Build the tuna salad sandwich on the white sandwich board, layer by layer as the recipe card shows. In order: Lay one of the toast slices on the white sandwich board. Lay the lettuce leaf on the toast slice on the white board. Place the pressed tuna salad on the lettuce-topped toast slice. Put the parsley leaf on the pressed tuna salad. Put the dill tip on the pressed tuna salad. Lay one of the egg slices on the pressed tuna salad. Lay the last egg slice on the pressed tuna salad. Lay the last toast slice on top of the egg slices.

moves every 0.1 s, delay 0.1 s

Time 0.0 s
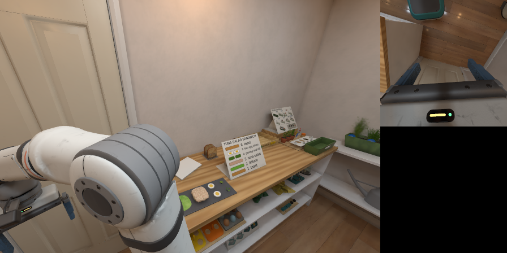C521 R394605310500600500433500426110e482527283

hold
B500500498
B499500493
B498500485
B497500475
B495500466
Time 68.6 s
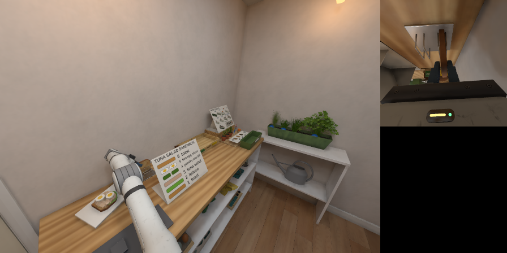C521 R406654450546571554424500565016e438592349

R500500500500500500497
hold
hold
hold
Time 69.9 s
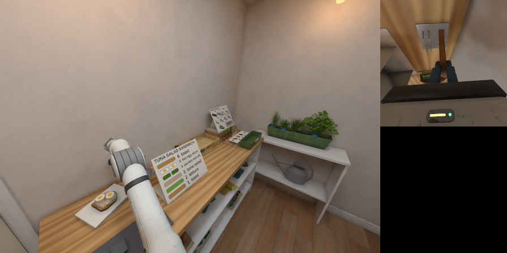C521 R403636440520583552417485555012e449565339

R485499465498496530500
R484499464500498530500
R483500464501500530500
R483500463503503530500
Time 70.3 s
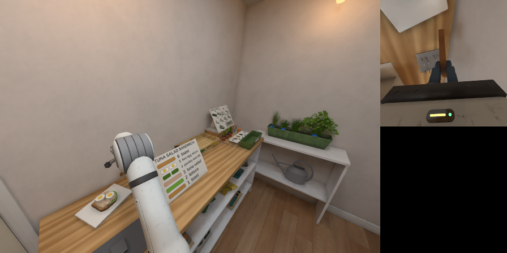C521 R396636424479583551427452549012e460548327

R483500462505505529500
R483502462507507526500
R484503465508509522500
R485504466510510518500
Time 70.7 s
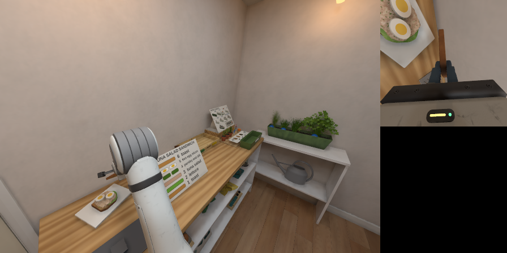C521 R390636410452567557453426548012e465541318

R485504465512511516500
R485505466515512512500
R486508467517513509500
R488514470518513505500
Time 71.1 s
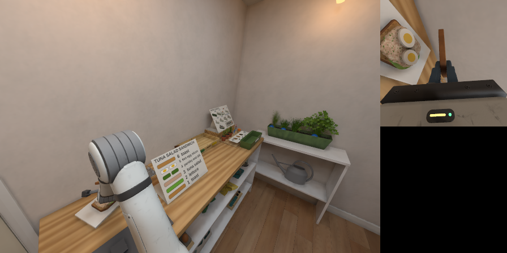C521 R383638393450539577485408537012e457542312

R490520473517513503500
R492525482513510501500
R495528491508505501500
R498525498504502501500
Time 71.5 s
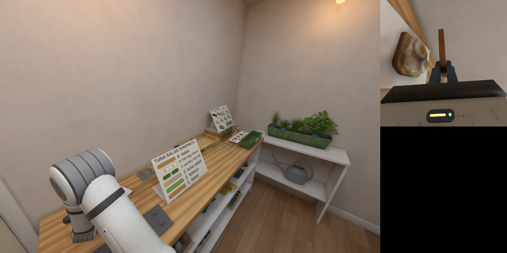C521 R379647381463517591494402516012e438553309

R499520500
R499511501
hold
hold
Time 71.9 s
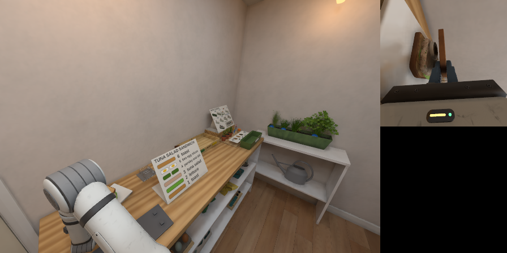C521 R378655381465514593495401513012e430561311

hold
R500503500500500500494
R500505500500500500517
R500504499
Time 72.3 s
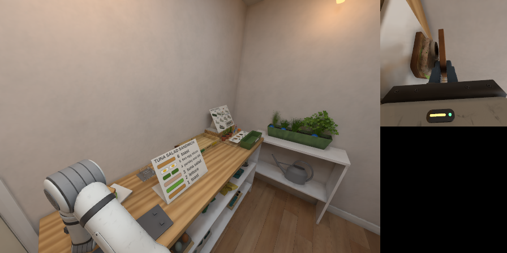C521 R378656381465514593495401513012e430562311

R501501498
R502499496
R502499494
R503500492
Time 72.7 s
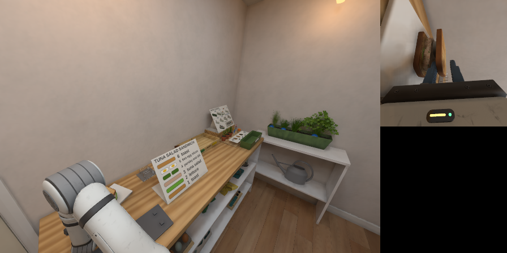C521 R378657380465514593495401513029e430562311

R504500489
R505499487499500500500
R506498486498500499500
R506497486496500498500
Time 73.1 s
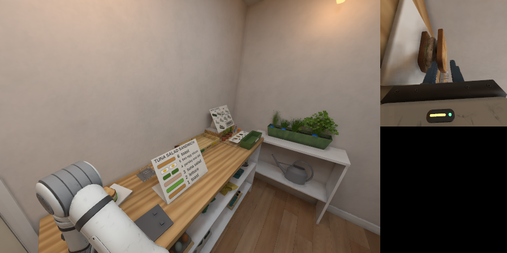C521 R380657375465515592495401514029e430561308

R505497487495500498500
R503497492496500499500
hold
hold
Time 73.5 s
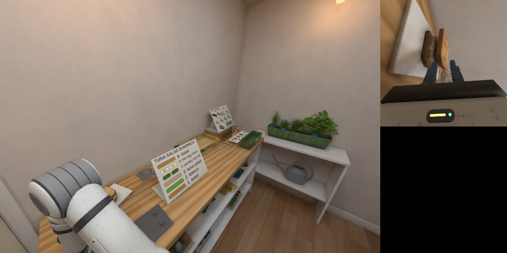C521 R382656371465521591493402520029e432556305

hold
R501492495500499500540
R503482489501498501540
R506469482501497503540
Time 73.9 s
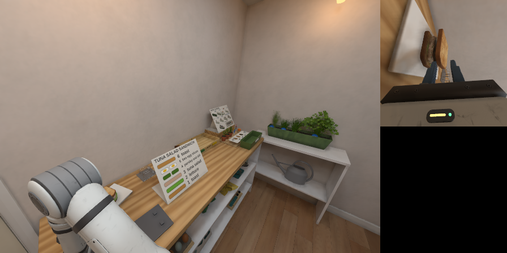C521 R382654369464521591493402520035e434555304

R508460476501496504540
R509455473502496505500
R509456474502496505500
R506466481501496505500
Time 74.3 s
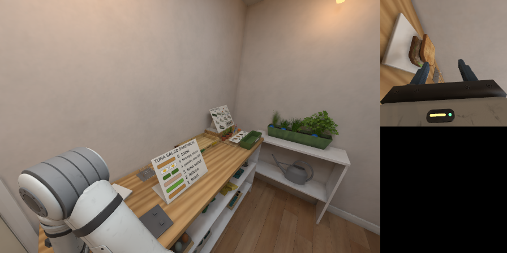C521 R386636359458516589498401517071e445544296

R504477488501497504500
R502489494
hold
hold
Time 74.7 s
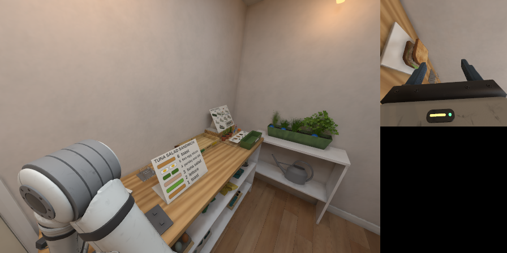C521 R387628354454513588502401516080e455537290

hold
hold
hold
hold
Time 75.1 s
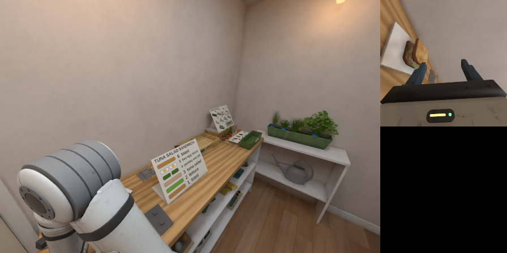C521 R387628354454513588502401516080e455537290

hold
hold
hold
hold
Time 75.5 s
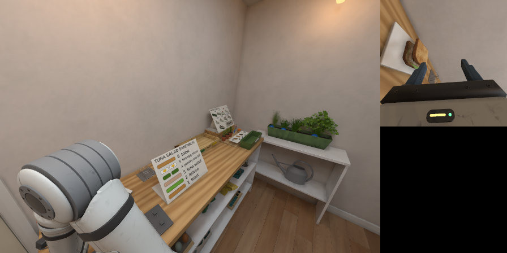C521 R387628354454513588502401516080e455537290

done
